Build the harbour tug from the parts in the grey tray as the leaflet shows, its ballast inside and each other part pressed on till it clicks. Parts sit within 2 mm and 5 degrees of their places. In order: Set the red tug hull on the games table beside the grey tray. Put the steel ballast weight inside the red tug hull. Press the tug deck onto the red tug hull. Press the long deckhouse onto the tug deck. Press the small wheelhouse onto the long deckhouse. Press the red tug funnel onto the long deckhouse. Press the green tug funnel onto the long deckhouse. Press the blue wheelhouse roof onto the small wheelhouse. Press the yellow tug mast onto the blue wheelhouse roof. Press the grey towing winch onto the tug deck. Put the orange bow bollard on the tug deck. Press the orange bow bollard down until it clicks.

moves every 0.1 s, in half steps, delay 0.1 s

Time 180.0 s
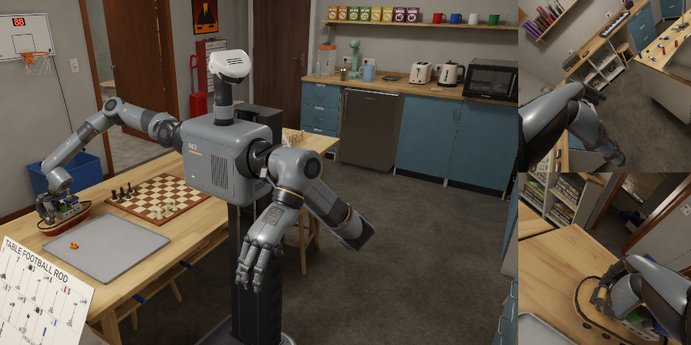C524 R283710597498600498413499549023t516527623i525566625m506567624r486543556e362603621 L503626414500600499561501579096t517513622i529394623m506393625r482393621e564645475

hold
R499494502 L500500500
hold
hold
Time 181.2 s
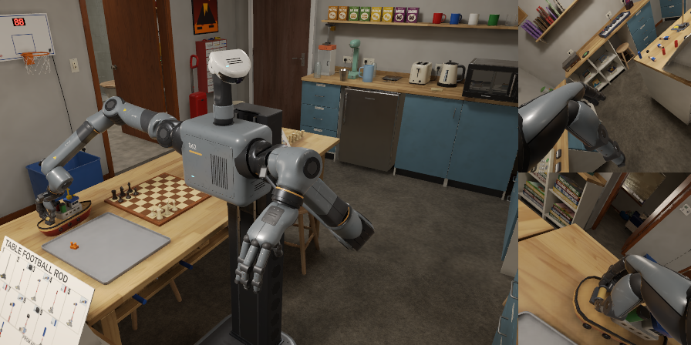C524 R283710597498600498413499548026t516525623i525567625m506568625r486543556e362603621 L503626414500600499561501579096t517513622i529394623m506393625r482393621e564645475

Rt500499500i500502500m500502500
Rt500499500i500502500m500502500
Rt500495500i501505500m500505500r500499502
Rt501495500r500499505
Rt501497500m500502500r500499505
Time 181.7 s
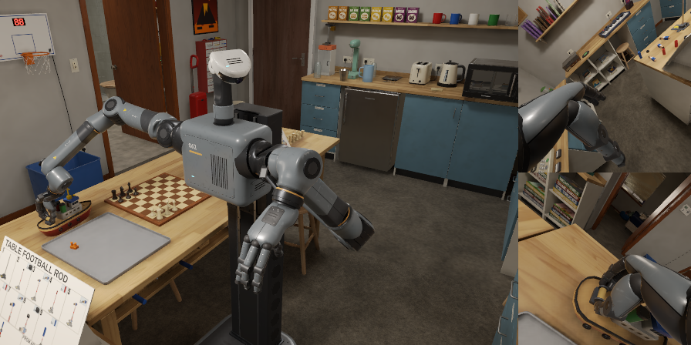C524 R283710597498600498412499548034t516521623i526571625m506572625r486543557e362603621 L503626414500600499561501579096t517513622i529394623m506393625r482393621e564645475

Rt501500500r500499505
R500496500r500499505
R500478500r500499504
R500454500r500499503
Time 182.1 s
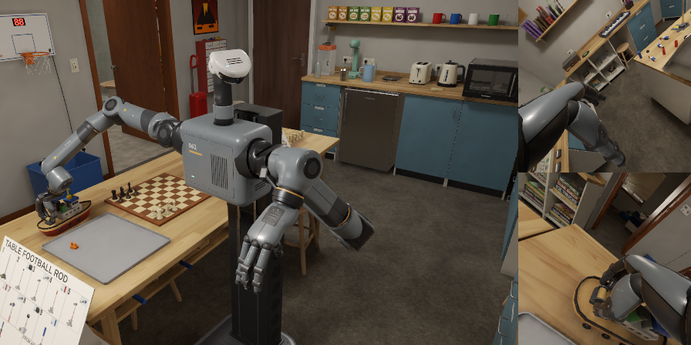C524 R283709597498600498412499548037t517520623i526573625m506573625r487541564e363602621 L503626414500600499561501579096t517513622i529394623m506393625r482393621e564645475

R500428500
R502410501
R502400501
R503400497t500498500i500502500m500503500
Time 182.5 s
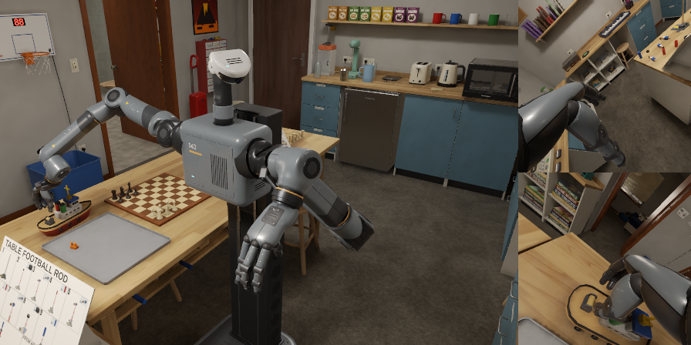C524 R283693597498600498412499548037t517520623i526573625m506573625r487540566e368589623 L503626414500600499561501579096t517513622i529394623m506393625r482393621e564645475

R513406488499498497500e535446510
R529416475501496498500m500502500
R553442459501492498500
R571468444501490498500
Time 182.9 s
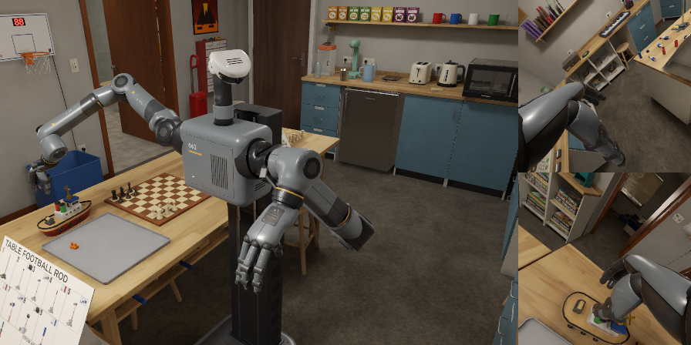C524 R288674593498600498411499546041t517518623i526575625m506576625r487540566e376578624 L503626414500600499561501579096t517513622i529394623m506393625r482393621e564645475

R579486437501490498500
R579498437501490498500
R577512436501490498500
R574526439501490496500
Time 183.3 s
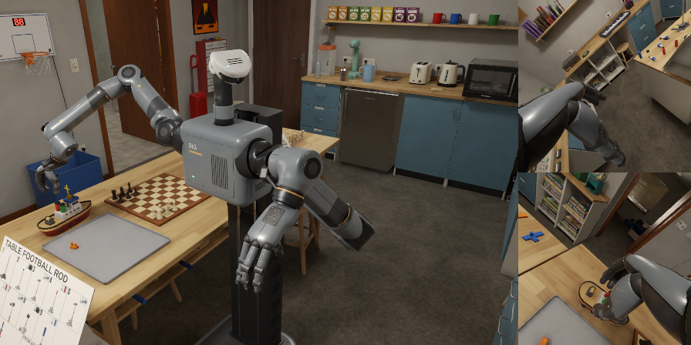C524 R305671580499600498408499539041t517518623i526575625m506576625r487540566e379573624 L503626414500600499561501579096t517513622i529394623m506393625r482393621e564645475

R566550447501490496500
R551570458501492498500
R534588473
R517598485500498500500
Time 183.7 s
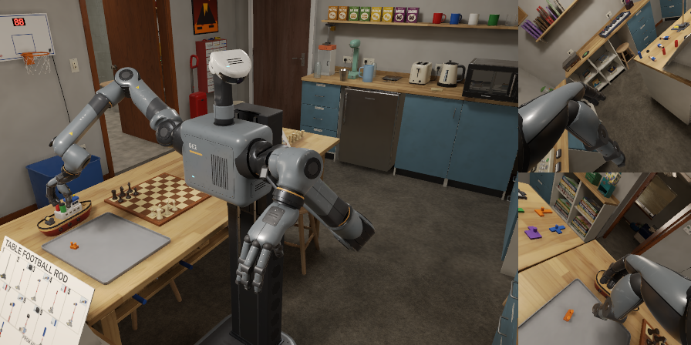C524 R318683569500600500406500533041t517518623i526575625m506576625r487540566e372581623 L503626414500600499561501579096t517513622i529394623m506393625r482393621e564645475

R507600494
R503594499
R502582501
R502568501
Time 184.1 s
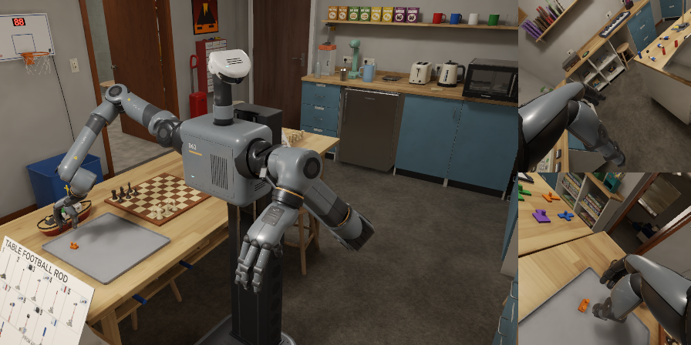C524 R319704568500600500406501533041t517518623i526575625m506576625r487540566e364597621 L503626414500600499561501579096t517513622i529394623m506393625r482393621e564645475

R502552501
R500534500
R499516502
hold
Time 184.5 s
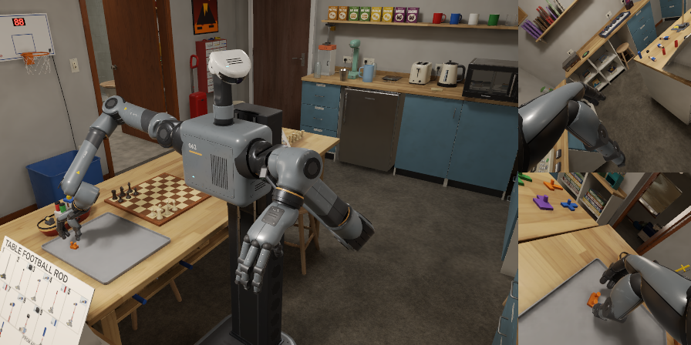C524 R319714568500600500406500533041t517518623i526575625m506576625r487540566e362604621 L503626414500600499561501579096t517513622i529394623m506393625r482393621e564645475

hold
hold
hold
R499512504500498500500
R500522506
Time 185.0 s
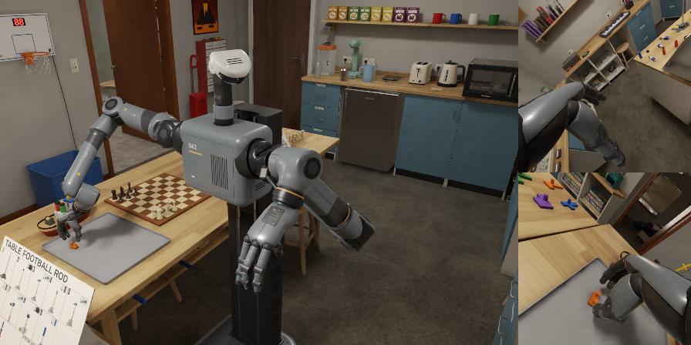C524 R319714568500600500405500533041t517518623i526575625m506576625r487540566e362604621 L503626414500600499561501579096t517513622i529394623m506393625r482393621e564645475

R500528504
R499528502
R500524500
R500518500t500503500i500496500m500497500
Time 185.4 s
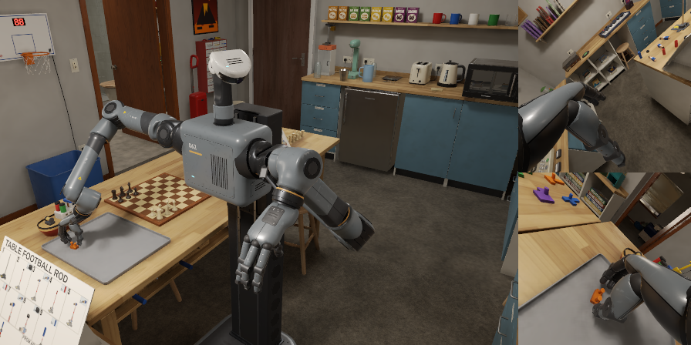C524 R319720569500600500405500532041t517518623i526575625m506576625r487540566e361609620 L503626414500600499561501579096t517513622i529394623m506393625r482393621e564645475

R500514500t500505500i499494500m500495500e495506491
R500512500t500505500i499494500m500495500e495506491
R500506500t500504500i499493500m500494500
Rt500504500i499493499m500494499
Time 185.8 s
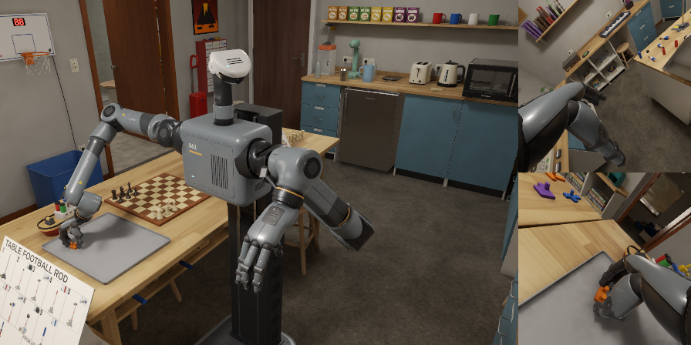C524 R319723569500600500405500532031t517523623i526569625m506571625r487540566e360610619 L503626414500600499561501579096t517513622i529394623m506393625r482393621e564645475

R500500500i499493499m500494499
Rt500499500i500499499m500495500
Rt501502499i500498499m500500501
Rt501509498i500496499m500499499r500500499
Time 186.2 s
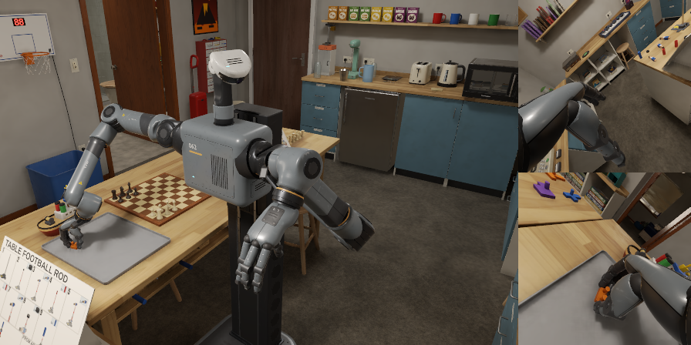C524 R319723569500600500405500532027t516522624i525566625m506565625r487540566e360610619 L503626414500600499561501579096t517513622i529394623m506393625r482393621e564645475

Rt501514497i499494499m500497498r500500497
Rt501514497i499493498m500495497
Ri499492498r500500497
Rm500495498r500500497
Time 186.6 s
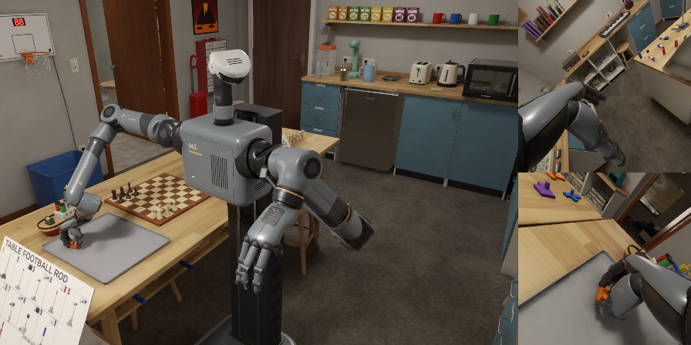C524 R319723569500600500405500532024t516525623i525566625m506565624r487540564e360610619 L503626414500600499561501579096t517513622i529394623m506393625r482393621e564645475

hold
Rr500500497
hold
Rr500501497
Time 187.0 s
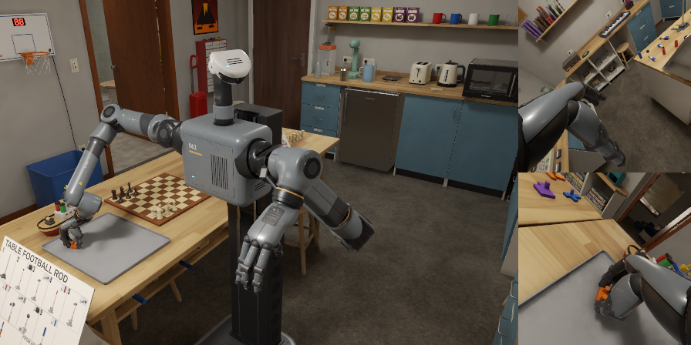C524 R319723569500600500405500532024t516524623i525565625m506565624r487540560e360610619 L503626414500600499561501579096t517513622i529394623m506393625r482393621e564645475

R500496500
R500476500
R500450500r500501499
R501424498
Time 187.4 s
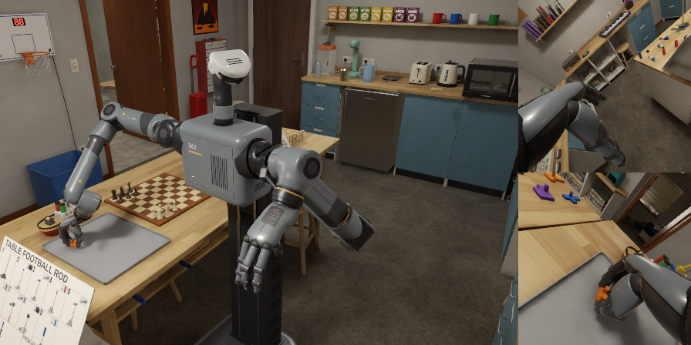C524 R319718569500600499405500532024t516524623i525565625m506565624r487541558e361606620 L503626414500600499561501579096t517513622i529394623m506393625r482393621e564645475

R501406498
R501396498
R500394500
R498392506
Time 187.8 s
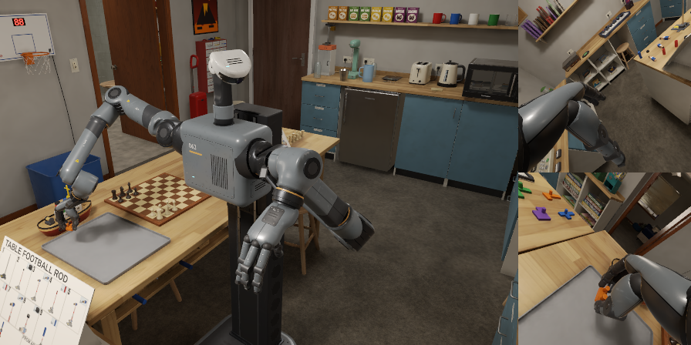C524 R319696569499600500405500532024t516525623i525565625m506565624r487542557e368589622 L503626414500600499561501579096t517513622i529394623m506393625r482393621e564645475

R496396516
R490406535501502498500
R483418558
R479438580501504498500
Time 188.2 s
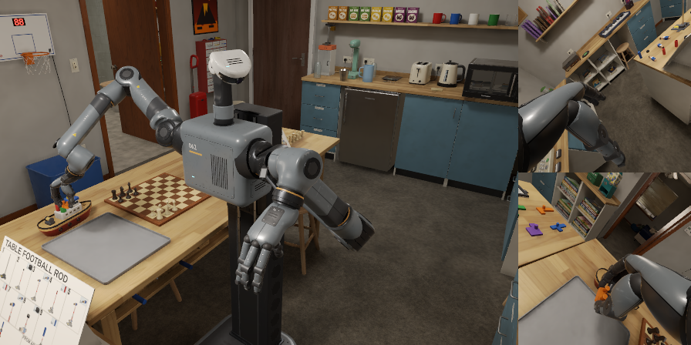C524 R317676576500600500406500533024t516525623i525565625m506565624r487542557e381571624 L503626414500600499561501579096t517513622i529394623m506393625r482393621e564645475

R476460594500506500500e557456508
R473480601500506500500
R471494605500506500500
R473500606503506499500
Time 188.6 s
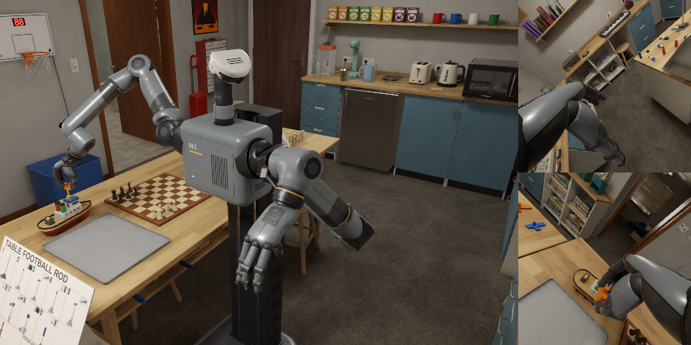C524 R312670598500600500407500537024t516525623i525565625m506565624r487542557e391564625 L503626414500600499561501579096t517513622i529394623m506393625r482393621e564645475

R474500604502506501500
R474502604502506501500
R474506604500506500500
R473518601500506500500
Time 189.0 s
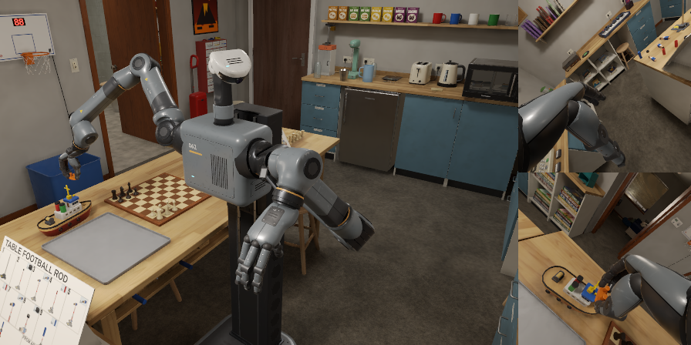C524 R307671621500600500409500541024t516525623i525565625m506565624r487542557e393564626 L503626414500600499561501579096t517513622i529394623m506393625r482393621e564645475

R476532594502506501500
R482560568
R489586539t503513498i499492498r500501499
R496600516e443552497
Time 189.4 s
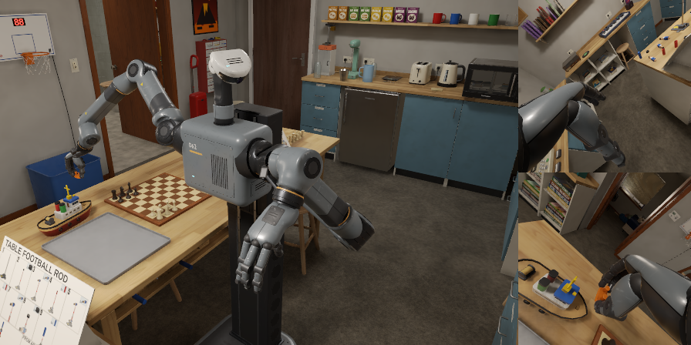C524 R303683636500600501410500544024t516525623i525565625m506565624r486542557e385571628 L503626415500600499561501579096t517513622i529394623m506393625r482393621e564645475

R499600504500502500500
R499588497
R501574498
R501554498
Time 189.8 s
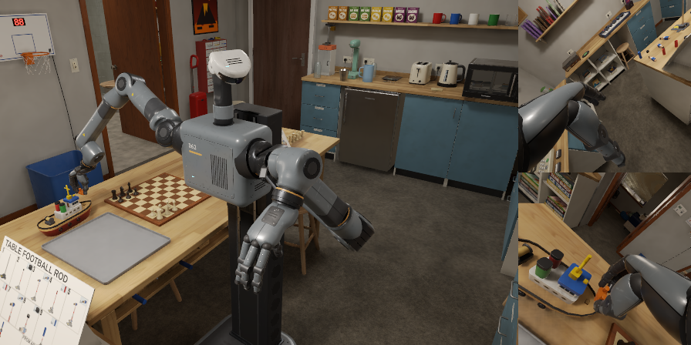C524 R302703636501600501410500544024t517525624i525566625m506565624r486543556e374583627 L503626414500600499561501579096t517513622i529394623m506393625r482393621e564645475

R500536500
R500518500
hold
hold
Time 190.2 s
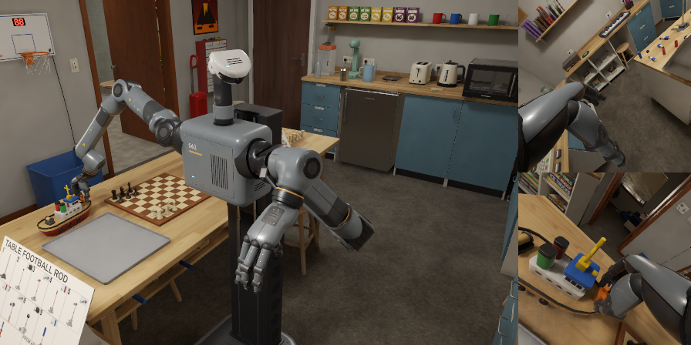C524 R302708637500600501410500545024t517525624i525566625m506565624r486543556e372586627 L503626414500600499561501579096t517513622i529394623m506393625r482393621e564645475

hold
Rt501513497m500496499
hold
hold
R500506500495502502500
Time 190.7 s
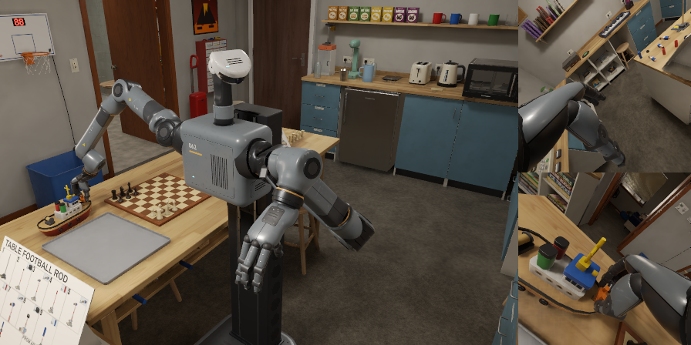C524 R302708636500600501410500545024t517525624i525566625m506565624r486543556e372586627 L503626414500600499561501579096t517513622i529394623m506393625r482393621e564645475

R498514499492506503500
R498516499
R498514499497502501500
R500510500
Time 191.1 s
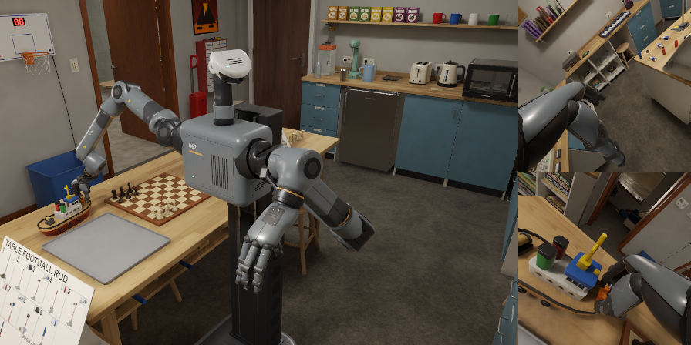C524 R302711636499600497412500547024t517525624i525566625m506565624r486543556e371589626 L503626414500600499561501579096t517513622i529394623m506393625r482393621e564645475

hold
hold
R500498500
hold
hold
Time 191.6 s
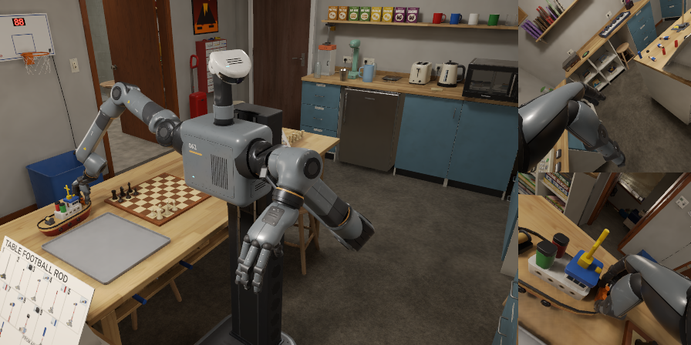C524 R302711636498600497412500547024t517525624i525566625m506565624r486543556e371589626 L503626414500600499561501579096t517513622i529394623m506393625r482393621e564645475

hold
R499502502498502499500
R499504502496502499500
R499506502
R499504502
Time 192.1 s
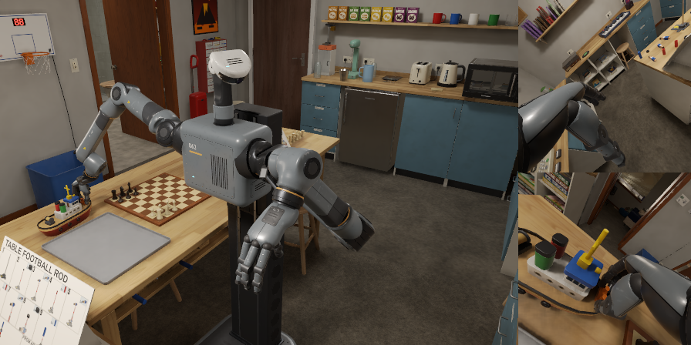C524 R302712636499600495412501548024t517525624i525566625m506565624r486543556e370590626 L503626414500600499561501579096t517513622i529394623m506393625r482393621e564645475

R502506501
R500508500
hold
hold
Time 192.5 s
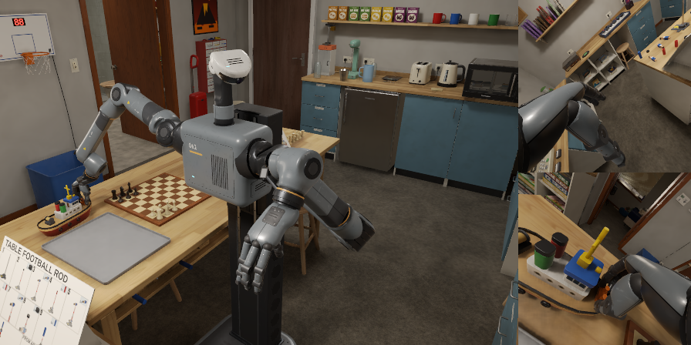C524 R302712636499600495412501548024t517525624i525565625m506565624r486543556e370590626 L503627414500600499561501579096t517513622i529394623m506393625r482393621e564645475

hold
L497498501
hold
hold
hold
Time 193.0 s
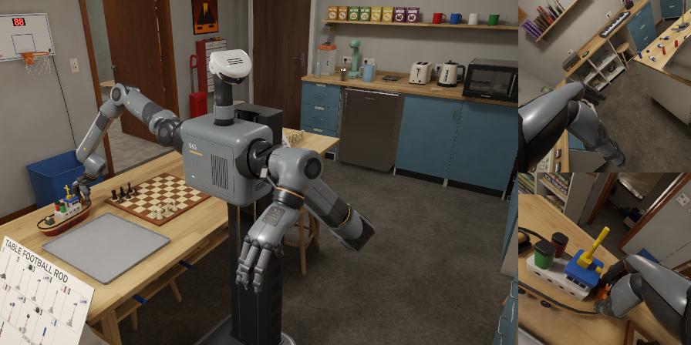C524 R302712636499600496412501548024t517524624i525565625m506565624r486543556e370590626 L503626414500600499561501579096t517513622i529394623m506393625r482393621e564645475

R499506502
hold
R500508500
R501508498
hold
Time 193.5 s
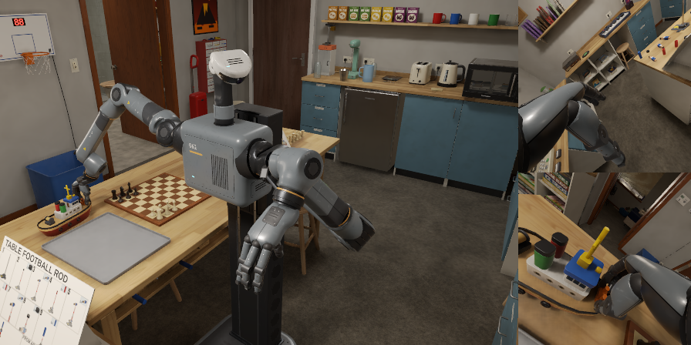C524 R302712636499600496412501548024t517524624i525565625m506565623r486543556e370590626 L503626414500600499561501579096t517513622i529394623m506393625r482393621e564645475

R501506498
hold
R503506499
Rt501514497m500497500
R502506501
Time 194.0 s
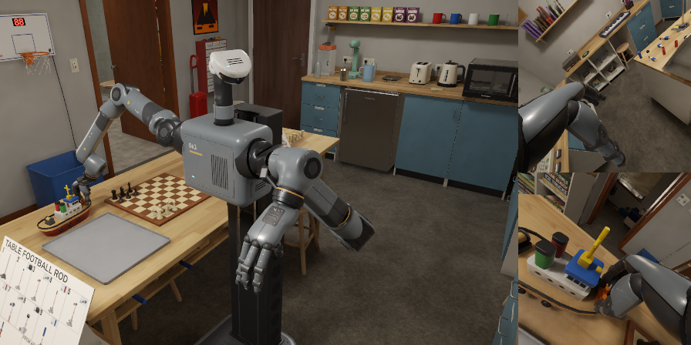C524 R302712636499600496412501548024t517524624i525565625m506565624r486543556e370590626 L503626414500600499561501579096t517513622i529394623m506393625r482393621e564645475

hold
R501506503
hold
R499506502
